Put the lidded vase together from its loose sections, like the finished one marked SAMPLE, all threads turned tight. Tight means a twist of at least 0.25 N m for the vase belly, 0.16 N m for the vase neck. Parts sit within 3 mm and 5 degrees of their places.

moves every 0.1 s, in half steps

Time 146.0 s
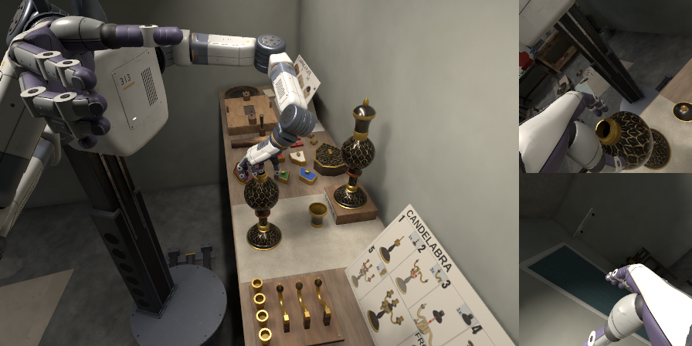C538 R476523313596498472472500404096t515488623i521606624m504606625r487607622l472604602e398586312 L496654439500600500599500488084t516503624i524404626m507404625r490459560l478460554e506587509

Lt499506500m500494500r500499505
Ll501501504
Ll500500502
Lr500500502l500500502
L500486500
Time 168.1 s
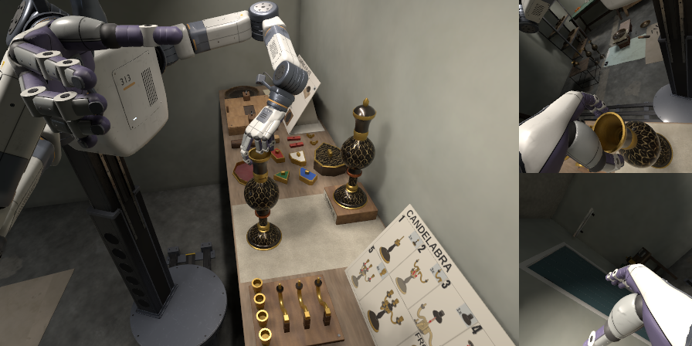C538 R476523313596498472472500404096t515488623i521606624m504606625r487607622l472604602e398585312 L496634439500600501570499571071t515496625i524410626m506410626r490460564l478461558e502568530

L498500502498396500500r500500502
L498498500498410500500r500500502e473440538
L498498498498424500500r500500502
L499498496500434500500e478404482
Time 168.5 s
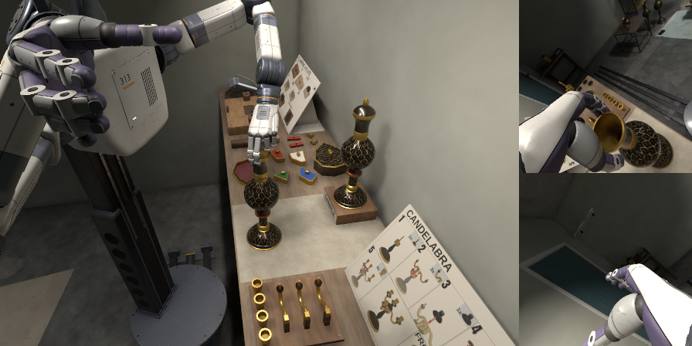C538 R476523313596498472472500404096t515488623i521606624m504606625r487607622l472604602e398585312 L495634440500600500518500598071t515496625i524410626m506410626r490460566l478461559e497557539

L500500498500440500500
L500500500500448500500e481420467
L496500501500454502500e493478493
L498500500500454500500e506528519
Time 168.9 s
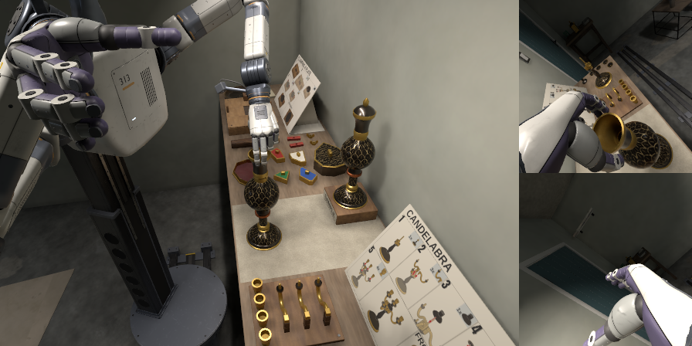C538 R475523313596498472472500404096t515488623i521606624m504606625r487607622l472604602e398585312 L495634439500600501484499599071t515496625i524410626m506410626r490460566l478461559e493543534

L500500502500450500500e514564530
L502500502500434500500e520574519
L504500499500416500500
L501498496500402498500
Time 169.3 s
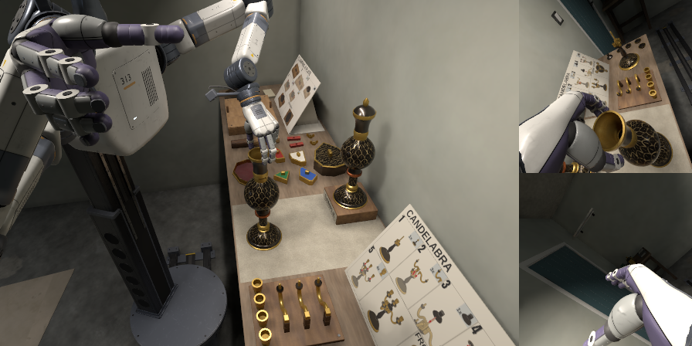C538 R476523314596498472472500404096t515488623i521606624m504606625r487607622l472604602e398585312 L495634440500600500440499580071t515496625i524410626m506410626r490460566l479461559e497555537

L499498494500396498500e533516418
L499500496500392500500
L500502498500392500500e526500383
L500502500502402500500
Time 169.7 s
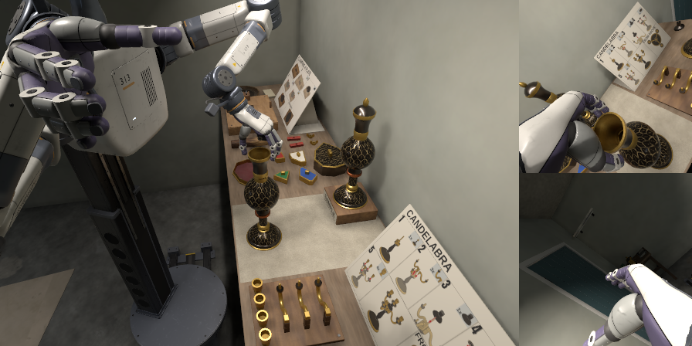C538 R476523313596498471471500404096t515488623i521606624m504606625r487607622l472604602e398585312 L495634439500600499402500520071t515496625i524410626m506410626r490460566l479461559e503558519

L500500500502418500500
L500500500502446500500
hold
L498502500502494500500
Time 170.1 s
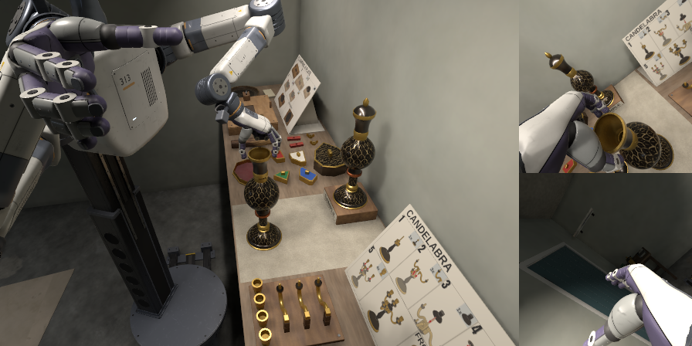C538 R476523313596498471472500404096t515488623i521606624m504606625r487607622l472604602e398585312 L495634439501600500401501489071t515496625i524410626m506410626r490460566l479461559e504559507

hold
L500500500500500502500
L500500500
hold
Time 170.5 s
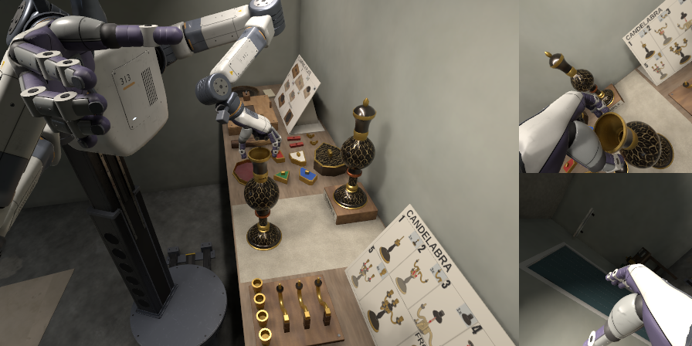C538 R476523313596498472472500404096t515488623i521606624m504606625r487607622l472604602e398585312 L495634439500600500401500489071t515496625i524410626m506410626r490460566l479461559e504559507

Lt500496500i500503500m500505500
L500500500500502500500
L500500500500506500500t500496500m500505500
L500500500500508500500t500496500i500503500m500500499
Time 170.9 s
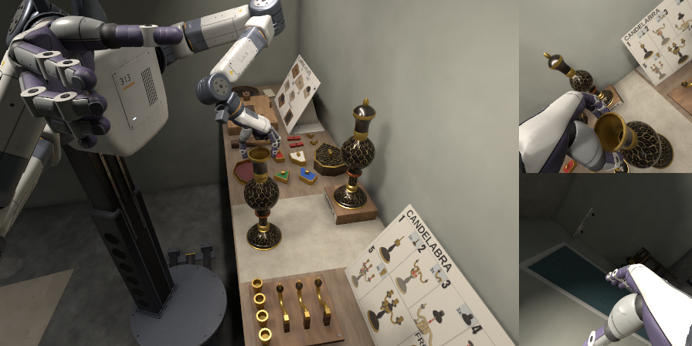C538 R476523313596498472472500404096t515488623i521606624m504606625r487607622l472604602e398585312 L495634439500600500400500491064t515492625i524412626m506414626r490460566l479461559e504559507

L500500500500514500500t500496500
L500500500500522500500i500498500e498492521
L500500500500538500500i500500499m500503500
L500502502500558500500t500492500i500503500m500507500r500500497l500500498
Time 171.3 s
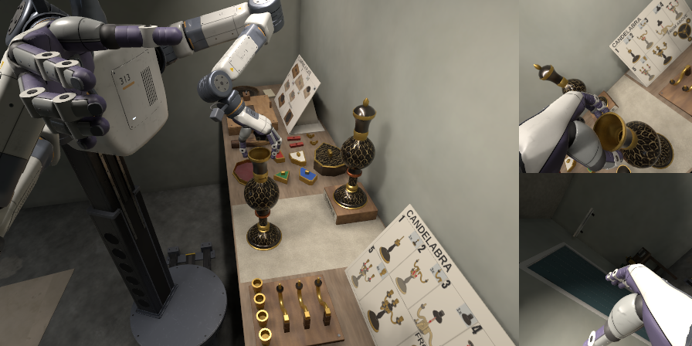C538 R476523313596498472472500404096t515488623i521606624m504606625r487607622l472604602e397585312 L495634439500600500401500510063t516491625i524413625m506413625r490460566l478461559e504558511

L500502502500580500500t500486499i499507500m500509499l501500497e486494586
L501502504500598500500r500500497
L501500504498606500500t499485499i500506500m500509499r500500497l501499497e468494608
L500502502498606500500r500500497
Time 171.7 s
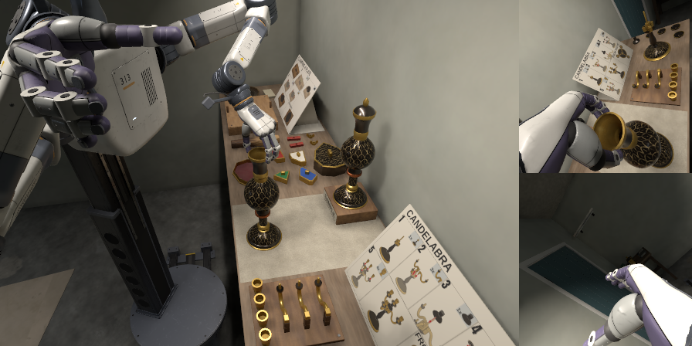C538 R476523313596498472472500404096t515488623i521606624m504606625r487607622l472604602e397585312 L495634439500600501428500569060t516490625i524414626m506414625r490460562l479460555e500557530

L500502502500600500500r500500497l500500498e470472563
L502502502500582500500r500500497l500500498e475454529
L502502500498564502500
L502502500498552502500
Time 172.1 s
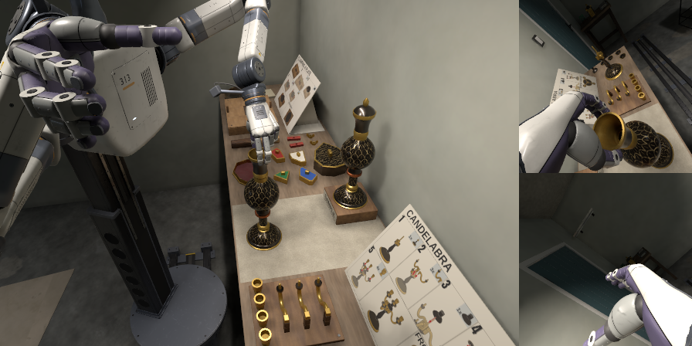C538 R476523313596498472472500404096t515488623i521606624m504606625r487607622l472604602e398585312 L495634439500600500474500596060t515489625i524414626m506414625r490460559l479460553e495550537

L502500502500550500500i499506500r500499498l500499498e494476491
L504500499500550500500e505516503
L504502499500554500500e512562522
L502502500500556500500r499499499l500499499
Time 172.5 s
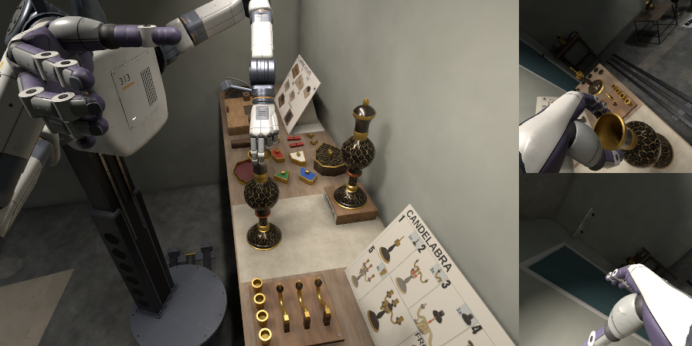C538 R475523313596498472472500404096t515488623i521606624m504606625r487607622l472604602e398585312 L495634439500600500508500600060t516490625i524415626m506415625r490459557l478459551e495552538

L502500502500556500500
L502500500500568500500
L502502500500584500500r500498499
L502502500500600500500e529556450
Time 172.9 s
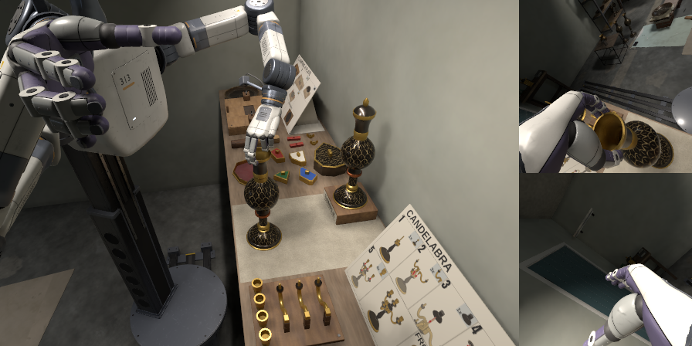C538 R476523313596498471471500404096t515488623i521606624m504606625r487607622l472604602e398585312 L495634439501600500555500584060t516490625i524415626m506415625r490457556l478458551e499565537

L502502500500608500500
L502502498500614502500e529526411
L502502498500614500500
L502500498502614500500e520508394
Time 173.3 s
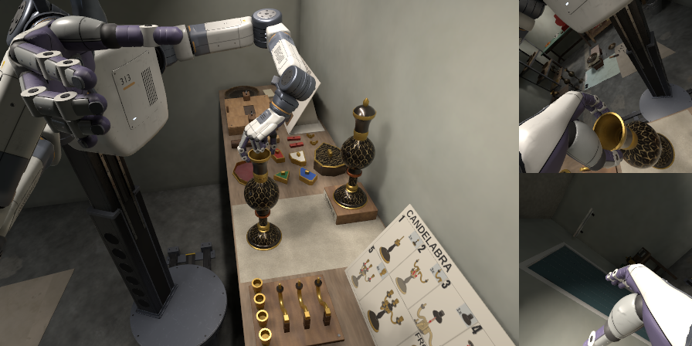C538 R476523313596498471471500404096t515488623i521606624m504606625r487607622l472604602e398585312 L496634439500600499597500523060t516490625i524415626m506415625r490457556l478458551e504571522

L500502498502614500500
L500502498502614500500e507498401
L500502498502616500500
L500500498502608498500e497486421
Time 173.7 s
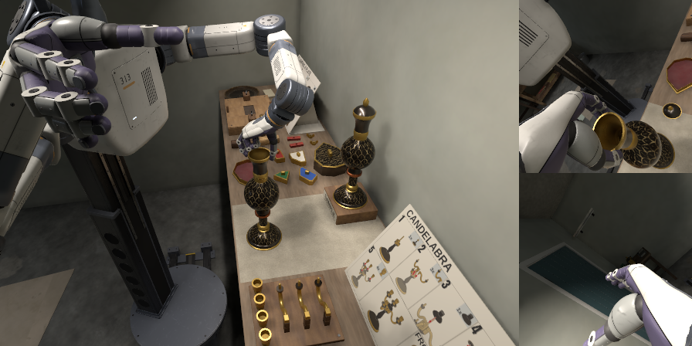C538 R476523313596498471471500404096t515488623i521606624m504606625r487607622l472604602e397585312 L496634439499600499586500449060t516490625i524415626m506415625r490457556l478458551e506572503

L498500498502596498500e493468432
L498500500502572498500t498486498
L500500500502540500500e495480473
hold
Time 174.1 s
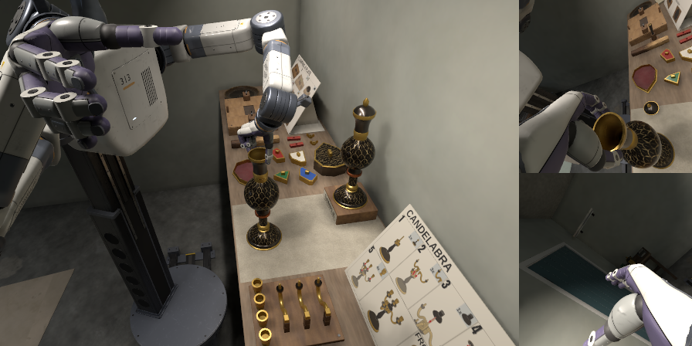C538 R476523313596498472472500404096t515488623i521606624m504606625r487607622l472604602e398585312 L495634439499600500558500419060t516490624i524415626m506415625r490457556l478458551e505567494

L500500500
hold
Lt498488499i500504500m500507499
L498500500500496498500t499496500i500502500m500503500
L498500500500490498500t500501500i500499500m500499500
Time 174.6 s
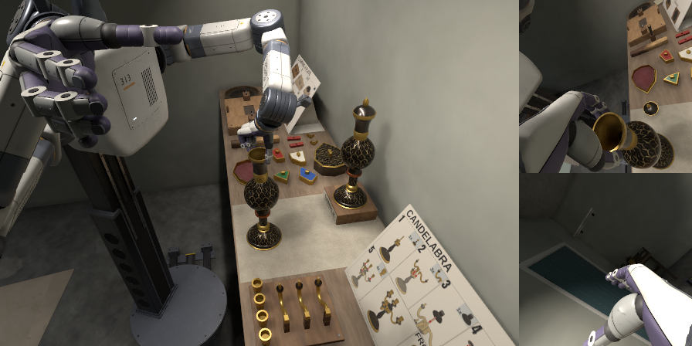C538 R476523313596498472472500404096t515488623i521606624m504606625r487607622l472604602e398585312 L495634439500600500559500419061t515490624i524415626m506415625r490457556l478458551e505567493

L500500500500466500500t500503500i500497500m500497500
L500500500500440500500t500504500i500495500m500495500e504504530
L502500502500416500500
L502498502500402500500t500504500i500499500m500499500r500501502l500501501e503504569
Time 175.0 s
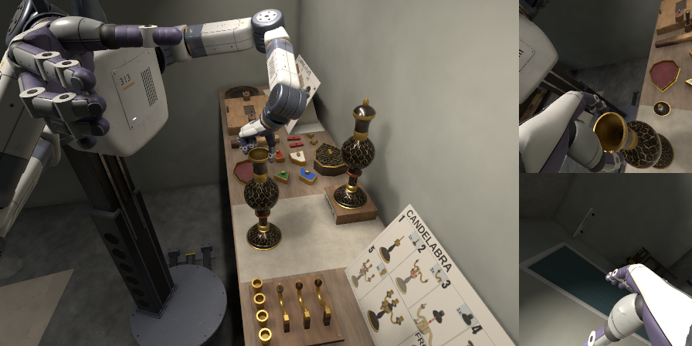C538 R476523313596498472472500404096t515488623i521606624m504606625r487607622l472604602e398585312 L495634439500600500583500445070t515495624i524410626m506410625r490457556l478458551e506568499

L503500504500396500500t500502500r500504503l501502505
L501498504500394500500r500501505l500501504e496498586
L498500502498394500500r500501503l501502504
L498498500498394500500r500499505l500501504e484486597
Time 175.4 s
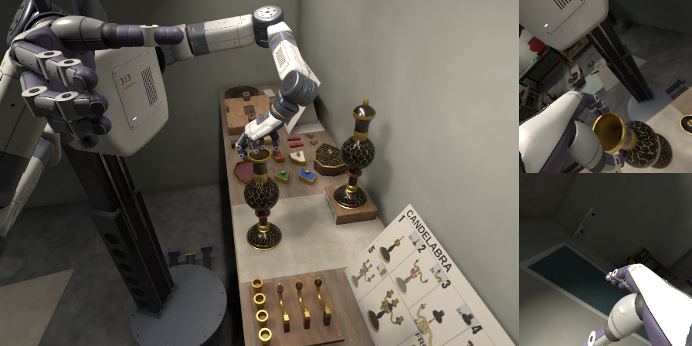C538 R476523313596498472472500404096t515488623i521606624m504606625r487607622l472604602e398585312 L496634439500600500599500514071t515496624i524410626m506410625r490459560l478460555e505568515

L498500500498394500500l501501504
L500500502500394500500r500499503e474474587
L500500502500394500500r500500502
L500498500500396500500l500500501e469446561
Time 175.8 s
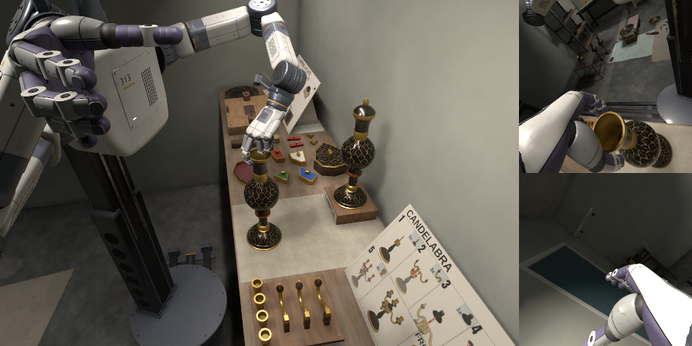C538 R476523313596498472472500404096t515488623i521606624m504606625r487607622l472604602e398585312 L496634439500600501564499576071t515496624i524410626m506410625r490459564l479461559e501563532

L498498500498408500500
L498498498498422498500r500501501e474418511
L498500498500432498500
L497500496500444500500e472388452
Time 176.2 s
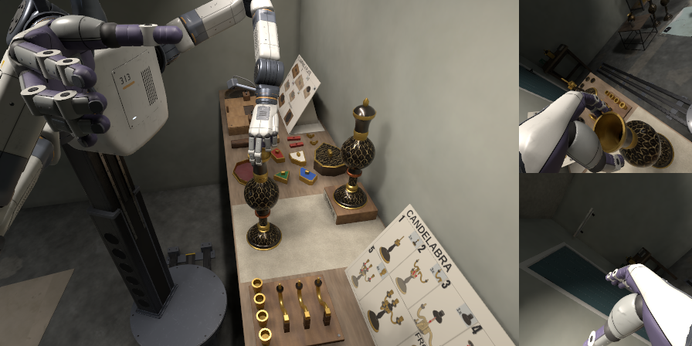C538 R476523313596498472472500404096t515488623i521606624m504606625r487607622l472604602e397585312 L496634440501600500519500598071t515496624i524410626m506410625r490459566l479461560e495548535

L500500498500456500500e473400444
L500500500500466502500
L498500500500470502500e487462474
L498500500500472502500
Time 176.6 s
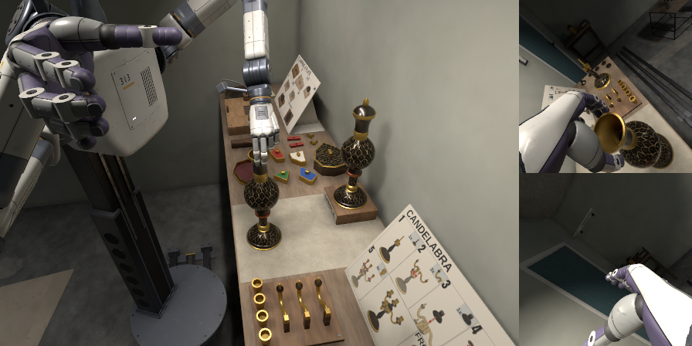C538 R476523313596498471471500404096t515488623i521606624m504606625r487607622l472604602e398585312 L495634439500600501488499599071t515497624i524410626m506410625r490460566l479461560e491533526

L500500500500472500500
L502500502500470500500e519566547
L502500502500458500500e523580544
L500500500500434500500
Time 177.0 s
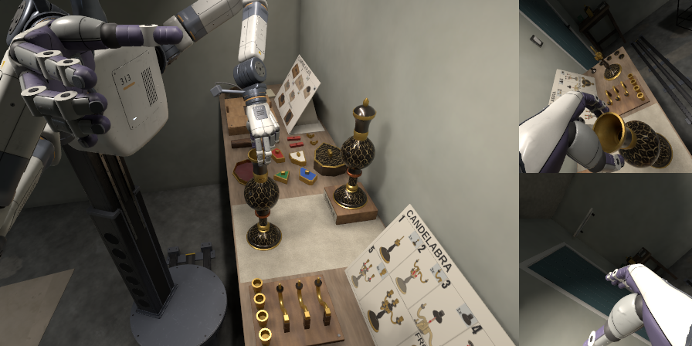C538 R476523313596498472472500404096t515488623i521606624m504606625r487607622l472604602e398585312 L495634440499600501466499594071t515497624i524410626m506410625r490460566l479461560e494544534

L500500498500412498500
L499500496500400498500e532534445
L499500496500394498500e532512412
L499500496500394500500
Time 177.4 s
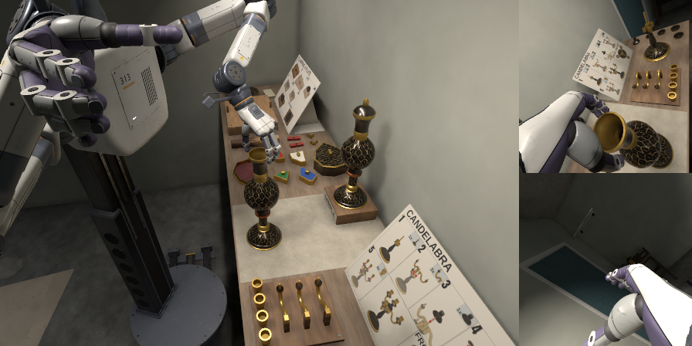C538 R476523313596498471471500404096t515488623i521606624m504606625r487607622l472604602e398585312 L495634440500600500417500555071t515497624i524410626m506410625r490460566l479461560e500553526

L500500498500398500500e519502388
L500500500502408500500
L500500500502426500500
L498502500502458502500
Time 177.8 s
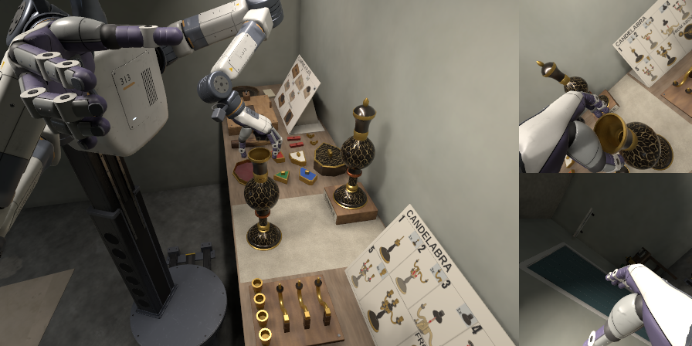C538 R476523313596498471471500404096t515488623i521606624m504606625r487607622l472604602e398585312 L495634439500600499400500496071t515496624i524410626m506410625r490460566l479461560e503554508

L498502502502484502500
L500500502
hold
Lt500497500i500501500m500502500
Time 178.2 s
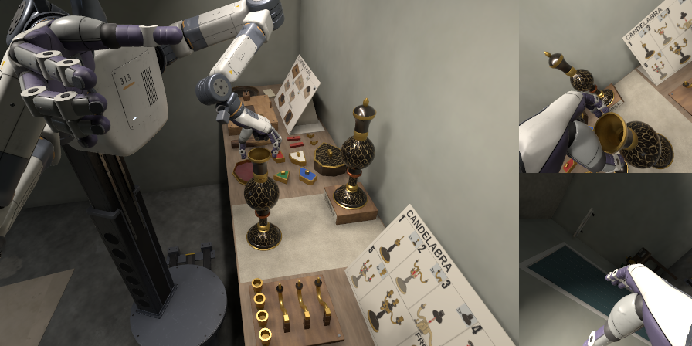C538 R476523313596498472472500404096t515488623i521606624m504606625r487607622l472604602e398585312 L495634439500600500401500489071t515496624i524410626m506410625r490460566l479461560e503554505

L500500498500502500500t500495500i500504500m500505500
L500500500500504500500t500495500m500505500
L500500500500506500500t500495500i500504500m500505500
L500500502500508500500t500495500i500504500m500499500
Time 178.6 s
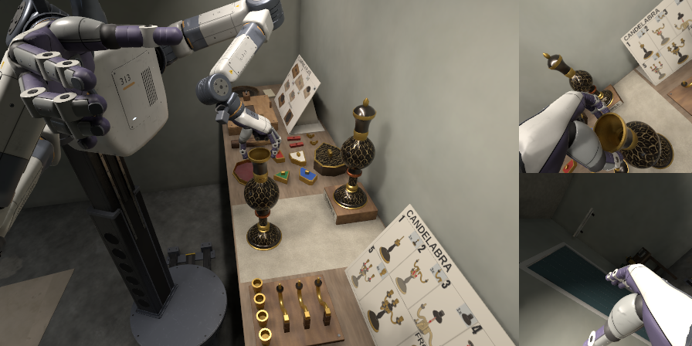C538 R476523313596498472472500404096t515488623i521606624m504606625r487607622l472604602e398585312 L495634439500600500400500490064t516492624i524414626m506414625r490460566l479461560e503554506

L500500500500516500500t500498500i499500500m500501500
L498502500500528500500t500493500i499502500m500504499r500500499l500500499e496490523
L498502500500546500500t500487499i499505500m500507499r500500497l501500497
L500502502500568500500t500485499i500507500m500507499
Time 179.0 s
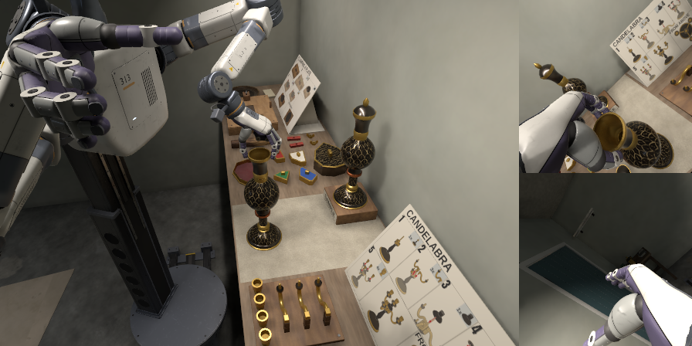C538 R476523313596498472472500404096t515488623i521606624m504606625r487607622l472604602e398585312 L495634439500600500400500509061t516490624i523414626m506414625r490460565l479461558e503553511

L500502502500588500500t499485499i500508500m500508499r500500497l501499497e486496594
L500502502498602500500i500508500m500509499r500500497l501499497
L500502502498610500500e469492604
L500502502500610500500r500500497l500500498
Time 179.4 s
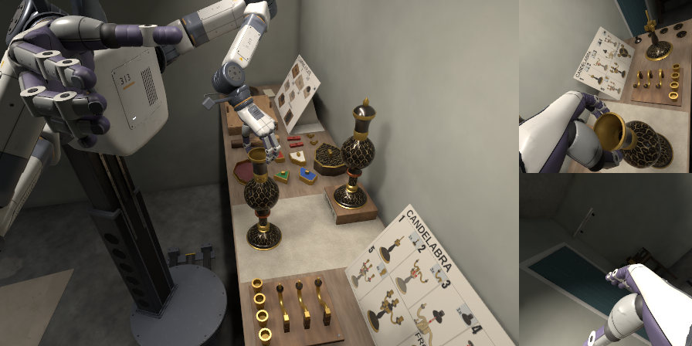C538 R476523313596498472472500404096t515488623i521606624m504606625r487607622l472604602e397585312 L495634439500600500427500568060t515490624i524414626m506415625r490460561l479460555e499552530

L500502502500592500500
L500500500498564500500t500486499r500499497l500500498
L500500500498544502500e487468496
L500502500500538502500e487450476
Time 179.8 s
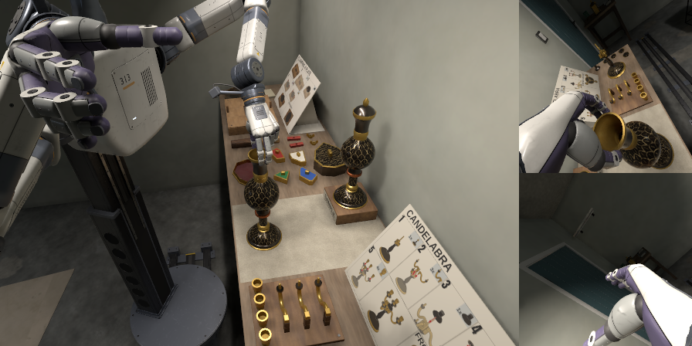C538 R476523313596498472472500404096t515488623i521606624m504606625r487607622l472604602e397585312 L495634439500600500465500594060t515490624i524415626m506415625r491459558l479460553e495547535

L498502500500538500500t501486499r499499499l500499499e484436462
L500500502500536500500e487452466
L502500500500538500500e502500498
L502502500500542498500r500499499l500499499e517562533
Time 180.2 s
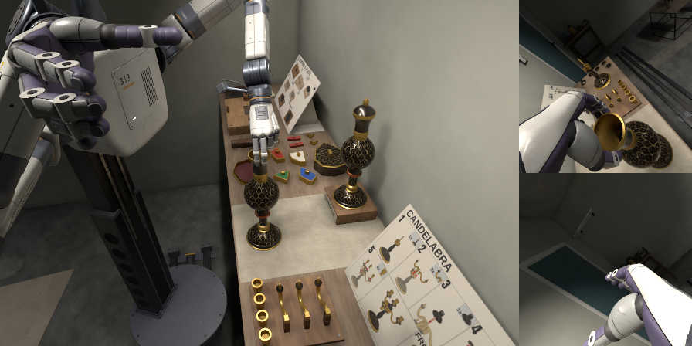C538 R476523313596498471472501404096t515488623i521606624m504606625r487607622l472604602e398585312 L495634439500600500493500600060t515490624i524415626m506415625r490458557l479459552e493539531

L500502502500546500500e524600550
L501502504500546500500e521606543
L500500502500548500500e518596527
L500502500500562500500e520602508
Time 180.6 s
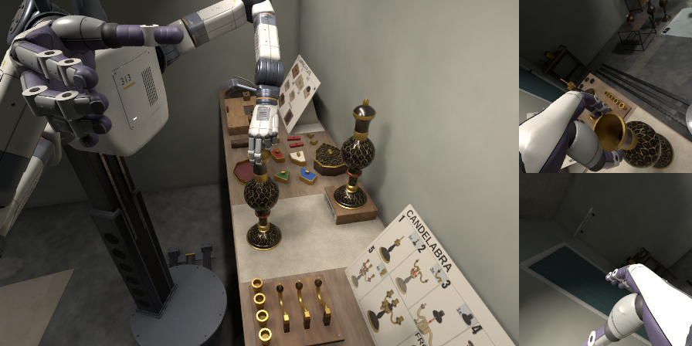C538 R476523313596498472472500404096t515488623i521606624m504606625r487607622l472604602e398585312 L495634439500600500524500597060t515490624i524415626m506415625r490458556l478458551e497558538

L502502502500586500500
L502502502500606500500
L502502500500614500500
L502502500500614500500e529524407
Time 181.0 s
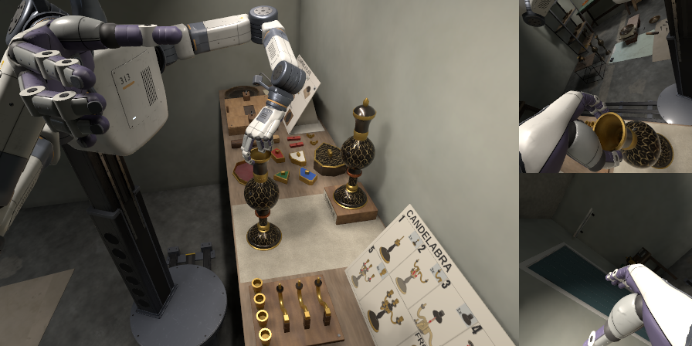C538 R476523313596498471471500404096t515488623i521606624m504606625r487607622l472604602e397585312 L495635439500600500578500563060t515490624i524415626m506415625r490458556l478458551e502572530

L502502500500614500500
L500502500500614500500e518504397
L500502500500614500500e512492396
L500502500502614498500e505480401
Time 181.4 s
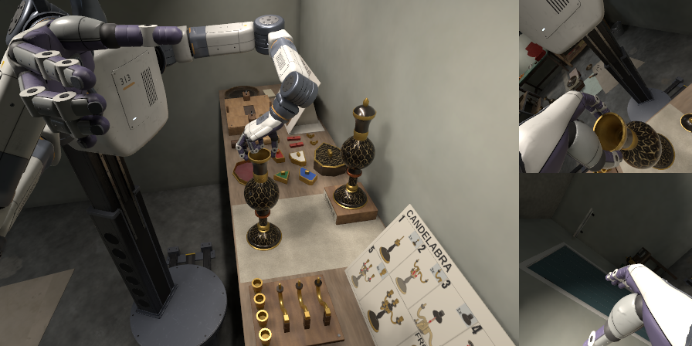C538 R476523313596498471471500404096t515488623i521606624m504606625r487607622l472604602e398585312 L495635439499600499600501490060t515490624i524415626m506415625r490458556l478458551e506574511

L500502500502614498500
L500500500502606500500e496482427
L500500500500592500500e492464440
L502502500500564500500
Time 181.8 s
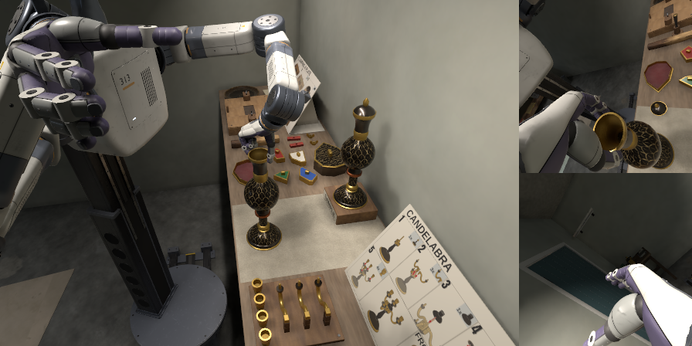C538 R476523313596498471471500404096t515488623i521606624m504606625r487607622l472604602e398585312 L495635439500600500568500427060t516490624i524415626m506415625r490458556l478458551e505569496

hold
L500500502500508500500
hold
hold
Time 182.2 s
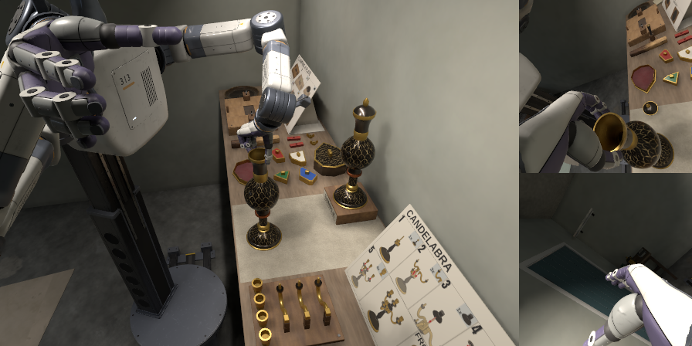C538 R476523313596498472472500404096t515488623i521606624m504606625r487607622l472604602e398585312 L495635439500600500558500418060t515491624i524415626m506415625r490458556l478458551e505567494

L500500500500496500500t500489499i500505499m500505499
L500500500500488500500t500497500i500501500m500502500
L502500500500460500500t500501500i500499500m500499500e501498518
L502500502500432500500t501503500i500496500m500497500
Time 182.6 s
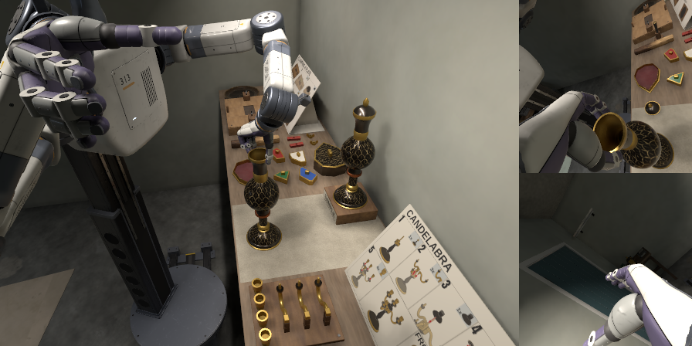C538 R476523313596498472472500404096t515488623i521606624m504606625r487607622l472604602e398585312 L495635439500600500566500425063t515492624i524414626m506414625r490458556l478458551e505568495

L502500502500408500500t501504500i500496500m500496500e505506556
L500500502500394500500m500497500
L500500502500388500500t500503500i499500500e499500588
L498500502500386500500r500502503l501502503
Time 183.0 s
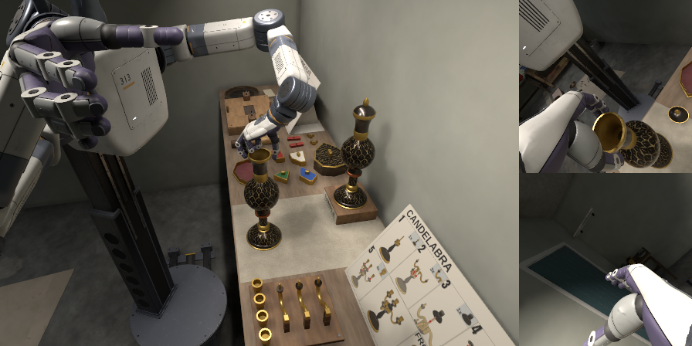C538 R476523313596498472472500404096t515488623i521606624m504606625r487607622l472604602e397585312 L496635439500600500599500484070t516495624i524410626m506411625r490458556l478458551e506569508

L498498502498386500500i499500500r500502506l500502505e487490600
L498498500498386500500i500499500r500501505l500501504
L500498500498388500500r500500503l500500502e474478599
L500500500498388500500r500500502l501500502
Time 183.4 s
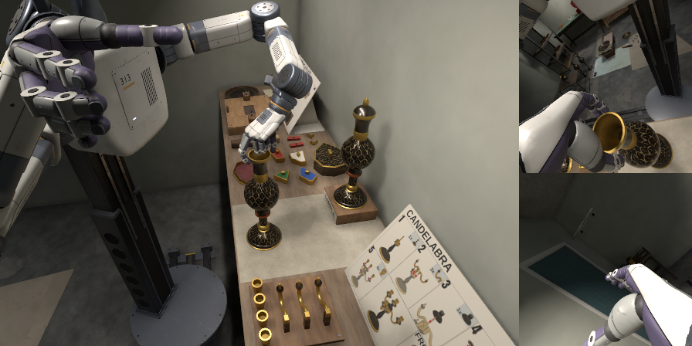C538 R476523313596498472472500404096t515488623i521606624m504606625r487607622l472604602e398585312 L496635439500600501582499557071t515496624i523410626m506410625r490459562l478460556e503566527

L498500502498392500500r500500502e467450572
L496500501498398500500r500500502l500500502
L496498499498420500500r500500502l500500502
L498498498500450500500r500500502
